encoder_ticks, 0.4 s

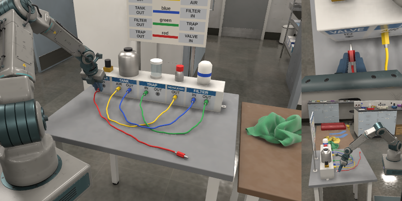R joints -54 47 -38 99 55 24 -30, 621 265 898, 40 10 -91, 24 -97 0, 16. Torso joints 531. Base. Camera -237 -601 1450, 75 48 -46, 54 -84 1
1431,2586,1613,3179,2671,2325,1712,16,531,0,0,2048

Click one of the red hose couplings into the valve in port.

1432,2599,1609,3157,2666,2331,1723,0,531,0,0,2048
